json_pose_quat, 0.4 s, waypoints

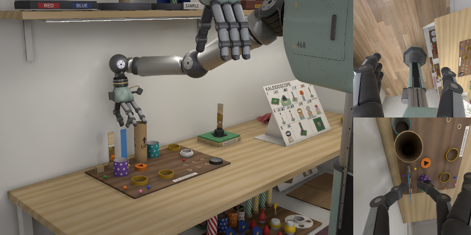R 439 -722 185, -4 9 -100, -33 94 9, 21, tips 0 -20 145, 23 102 129, 0 19 147, -23 102 129. L 476 100 552, 0 0 -100, 0 -100 0, 126, tips 0 76 145, 23 -74 147, 0 -74 147, -23 -74 147. Base. Camera 894 872 634, -38 -89 -25, -92 39 0
{"right": {"position": [0.439, -0.722, 0.185], "rotation": [0.013, 0.170, -0.984, -0.046], "gripper": 0.021, "thumb": [0.000, -0.020, 0.145], "index": [0.023, 0.102, 0.129], "middle": [0.000, 0.019, 0.147], "ring": [-0.023, 0.102, 0.129]}, "left": {"position": [0.476, 0.100, 0.552], "rotation": [0.001, -1.000, 0.000, 0.001], "gripper": 0.126, "thumb": [0.000, 0.076, 0.145], "index": [0.023, -0.074, 0.147], "middle": [0.000, -0.074, 0.147], "ring": [-0.023, -0.074, 0.147]}, "base": [0.000, 0.000, 0.000]}

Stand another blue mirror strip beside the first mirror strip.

{"right": {"position": [0.445, -0.725, 0.161], "rotation": [0.013, 0.174, -0.984, -0.046], "gripper": 0.018, "thumb": [0.000, -0.019, 0.144], "index": [0.023, 0.103, 0.129], "middle": [0.000, 0.015, 0.146], "ring": [-0.023, 0.103, 0.129]}, "left": {"position": [0.476, 0.099, 0.553]}}
